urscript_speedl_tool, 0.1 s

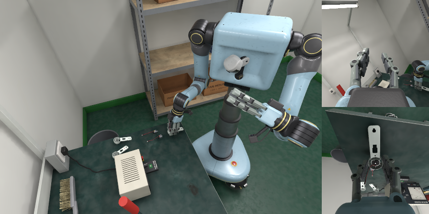R -9 903 708, -28 95 -12, 43 1 -90, 39. L 200 417 461, -81 -30 50, 28 54 79, 35. Camera 942, -5 70 71, 100 8 0

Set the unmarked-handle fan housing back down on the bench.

speedl(in_tool([0.003, 0.000, 0.009, 0.00, 0.00, 0.00]), a=5) # right
rq_move(183) # right
speedl(in_tool([0.000, 0.000, 0.000, 0.00, 0.00, 0.00]), a=5) # left
rq_move(168) # left
